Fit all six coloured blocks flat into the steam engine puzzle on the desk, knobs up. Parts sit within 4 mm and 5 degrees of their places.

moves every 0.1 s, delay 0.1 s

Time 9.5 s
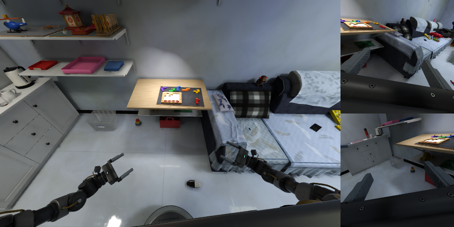C546 R588684342420507560559495580110e629622259 L434684322575507565565503424110e368624241

hold
B500500505
B500500518
B500500537
R498499501 L498500499 B500500554
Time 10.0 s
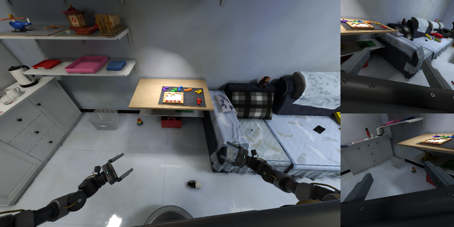C546 R588684342420507560559495580110e629622257 L434684322575507565565503424110e368624243

B500500565
R497499501 B500500568
R499500500 B500500567
B500500560
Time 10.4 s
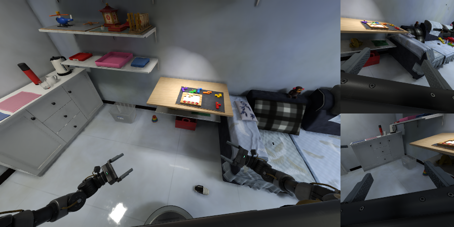C546 R588684343420507560559495580110e630622256 L434684322575507565565503424110e369623244

B500500548
B500500530
R501500499 B500500512
R502500499 L502500501 B503500501
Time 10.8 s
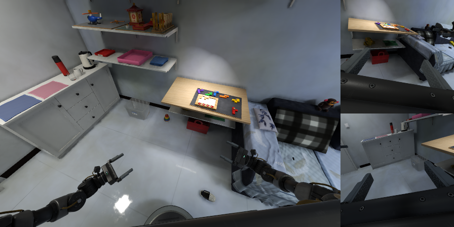C546 R588684343420507559559495580110e629622259 L434684322575507565565503424110e368623242

B508500498
B514500498
R500501502 B520500497
B526500496
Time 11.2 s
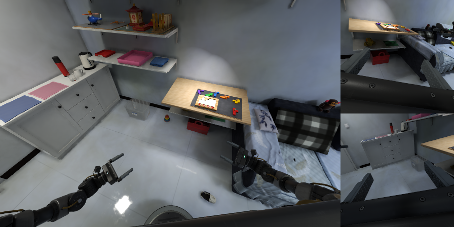C546 R588684343420507560559495580110e629622259 L434684323575507565565503424110e368624241

B531500495
B536500495
B541500494
B546500494
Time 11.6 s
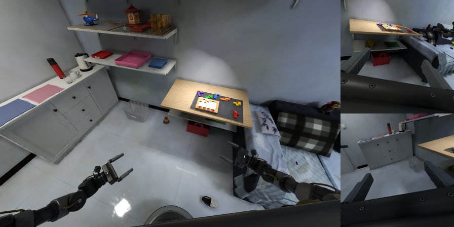C546 R588684343420507560559495580110e629622258 L434684323575507565565503424110e368624240

B550500493
B555500493
B559499492
B563499491
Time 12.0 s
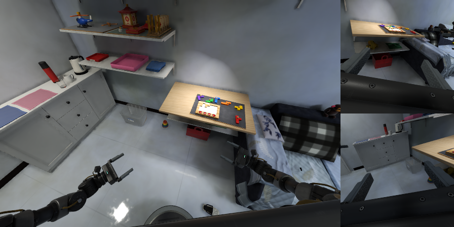C546 R588684343420507560559495580110e629622257 L434684322575507565565503424110e368624238

B566499492
B568500493
B572499492
B574499490
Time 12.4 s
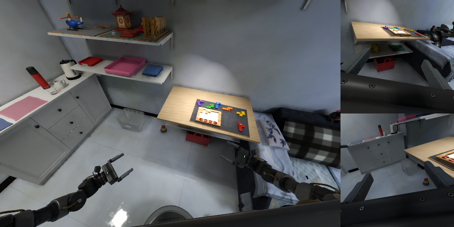C546 R588684343420507560559495580110e629622256 L434684322575507565565503424110e368624238

B576499490
B576499492
B577499491
B579499490
